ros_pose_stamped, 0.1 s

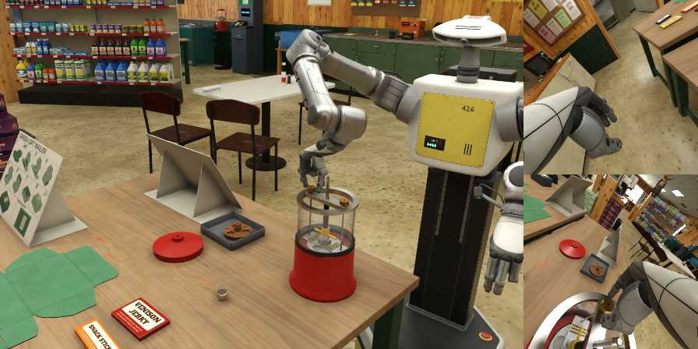R 581 -223 294, 0 0 -100, -25 -97 0, 19, tips 15 26 134, 17 75 135, 6 47 79, -11 44 71. L 600 276 204, 0 0 -100, -99 -17 0, 30, tips 15 -27 134, 25 -73 135, 7 -74 135, -11 -44 71. Base. Camera 1569 411 794, -72 -59 -37, -64 77 0
right_pose: {position: {x: 0.5813, y: -0.2230, z: 0.2944}, orientation: {x: -0.992, y: 0.128, z: 0.000, w: 0.002}}
right_gripper: {position: 0.0189}
right_thumb: {thumb_x: 0.0145, thumb_y: 0.0259, thumb_z: 0.1341}
right_index: {index_x: 0.0168, index_y: 0.0754, index_z: 0.1351}
right_middle: {middle_x: 0.0063, middle_y: 0.0466, middle_z: 0.0793}
right_ring: {ring_x: -0.0109, ring_y: 0.0436, ring_z: 0.0713}
left_pose: {position: {x: 0.5997, y: 0.2761, z: 0.2040}, orientation: {x: -0.764, y: 0.645, z: 0.000, w: 0.001}}
left_gripper: {position: 0.0300}
left_thumb: {thumb_x: 0.0147, thumb_y: -0.0273, thumb_z: 0.1345}
left_index: {index_x: 0.0253, index_y: -0.0732, index_z: 0.1352}
left_middle: {middle_x: 0.0067, middle_y: -0.0739, middle_z: 0.1354}
left_ring: {ring_x: -0.0108, ring_y: -0.0438, ring_z: 0.0713}
base: {forward: 0.0000, left: 0.0000, turn_left: 0.000}

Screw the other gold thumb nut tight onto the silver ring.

right_pose: {position: {x: 0.5816, y: -0.2241, z: 0.2945}, orientation: {x: -0.993, y: -0.115, z: -0.001, w: -0.001}}
right_gripper: {position: 0.0187}
right_thumb: {thumb_x: 0.0142, thumb_y: 0.0257, thumb_z: 0.1341}
right_index: {index_x: 0.0167, index_y: 0.0753, index_z: 0.1350}
right_middle: {middle_x: 0.0063, middle_y: 0.0469, middle_z: 0.0792}
right_ring: {ring_x: -0.0109, ring_y: 0.0436, ring_z: 0.0706}
left_pose: {position: {x: 0.5996, y: 0.2758, z: 0.2041}, orientation: {x: -0.764, y: 0.645, z: 0.001, w: 0.001}}
left_gripper: {position: 0.0304}
left_thumb: {thumb_x: 0.0146, thumb_y: -0.0266, thumb_z: 0.1338}
left_index: {index_x: 0.0258, index_y: -0.0724, index_z: 0.1352}
left_middle: {middle_x: 0.0067, middle_y: -0.0737, middle_z: 0.1353}
left_ring: {ring_x: -0.0108, ring_y: -0.0437, ring_z: 0.0714}
